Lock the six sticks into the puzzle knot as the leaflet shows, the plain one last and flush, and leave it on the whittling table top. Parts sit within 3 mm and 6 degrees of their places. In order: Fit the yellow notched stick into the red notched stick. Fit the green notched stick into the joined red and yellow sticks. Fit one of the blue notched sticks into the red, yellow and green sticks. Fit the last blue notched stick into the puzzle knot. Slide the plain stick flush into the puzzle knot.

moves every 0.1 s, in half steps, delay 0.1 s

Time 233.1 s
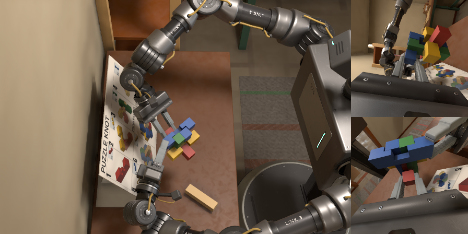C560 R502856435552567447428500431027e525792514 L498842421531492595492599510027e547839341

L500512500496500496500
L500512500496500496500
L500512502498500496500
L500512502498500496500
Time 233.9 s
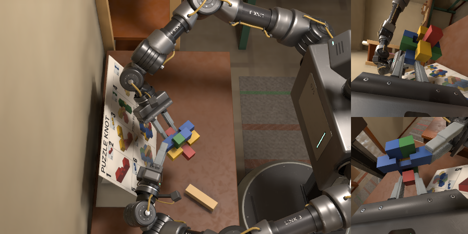C560 R502856435552567447428500431027e525792514 L498848421530496595498600505027e547839342

L498506502487500489500
L498506502487500489500
L498504502492500492500
L498502504
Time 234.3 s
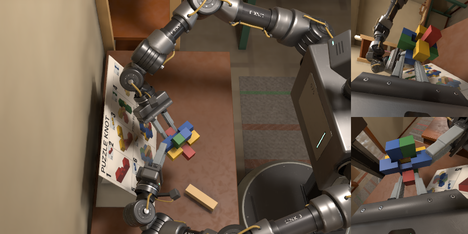C560 R502856435552567447428500431027e525792514 L498849422530501595505600497027e546837341

L498500504
L496500504
L498500502506500506500
L500502500517500515500
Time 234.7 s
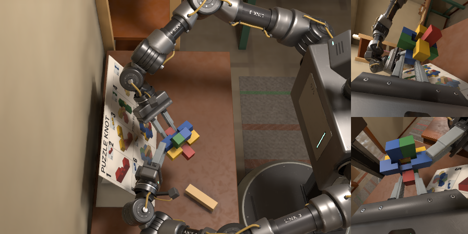C560 R502856435552567447428500431027e525792514 L497850422531502595505600496027e546837342

L502506498523498521500
R502498498500498498500 L502506498523498523500
L502508500517498515500
L502508502
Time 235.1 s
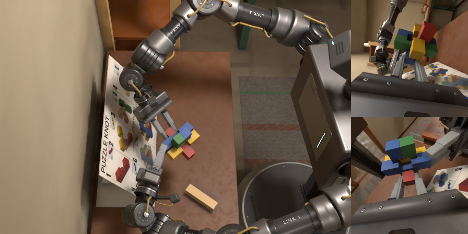C560 R502856435552567447428501430027e525792514 L497851422531492595492599511027e546844345

L502510502502500502500
L502510502
hold
L502502500
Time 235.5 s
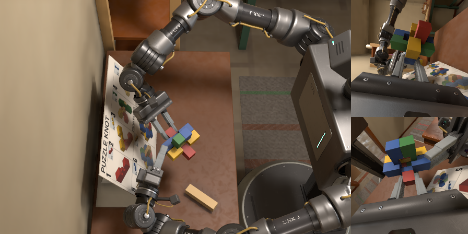C560 R503856435553567447429501430027e524792514 L498853422531491595490599513027e547847346

hold
hold
L502500500500500500514
hold
hold
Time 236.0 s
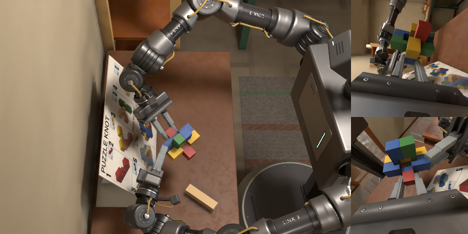C560 R503856435553567448429501430027e524792513 L498853422531491595490599513027e547847346

hold
hold
hold
L495500482500500500505
L488502463
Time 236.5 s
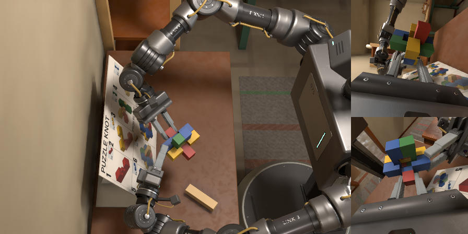C560 R502856435552567447428501430027e524792514 L498853422531491595490599513041e547848346

L479498437500498496500
L472494423502496492500
L473496439505490482500
L477502469509486472500
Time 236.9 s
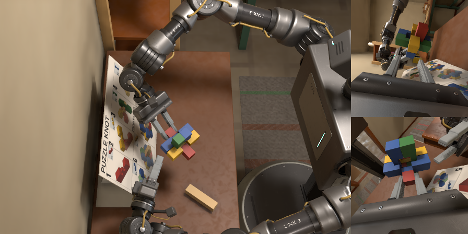C560 R502856435552567447428501430027e524792514 L494853411529490595493599513046e549851344

L479504485509484468500
L477504487508482466500
L477506489508482466500
L479506487508482464500
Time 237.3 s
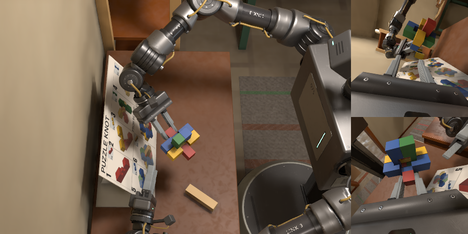C560 R502856435552567447428501430027e524792514 L489853406516480597512598518046e552854340

L481508487508484464500
L483508487506484464500
L483510489506484464500
L483508487504484464500
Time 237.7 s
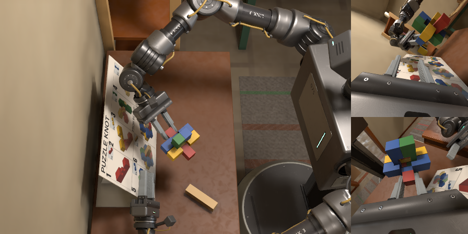C560 R502856435552567447428501430027e524792514 L485855403498473596534590526046e556856333

L487512487504486464500
L489512486504486464500
L491514488502486464500
L493512488500488464500
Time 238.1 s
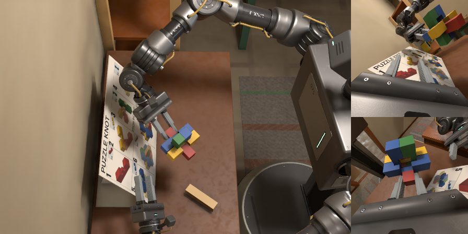C560 R502856435552567447428501430027e524792514 L482857400481472594553578534046e560854325

L496514490500488462500
L500516490500488462500
L504518490498488462500
L508518490496488462500
